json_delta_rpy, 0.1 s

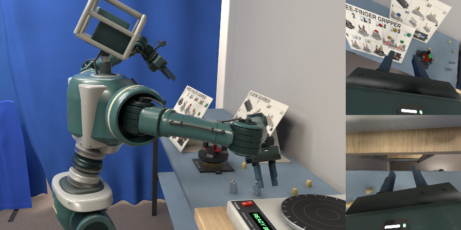R 457 -362 90, -7 -44 -90, -99 14 1, 45. L 442 279 366, 70 -13 -70, -17 -99 1, 50. Base. Camera -377 -1155 580, 49 84 -23, 87 -50 3

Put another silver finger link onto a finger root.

{"right": {"position": {"x": -0.4, "y": -1.3, "z": -2.1}, "rotation": {"roll": 0.1, "pitch": 0.2, "yaw": -3.5}}}
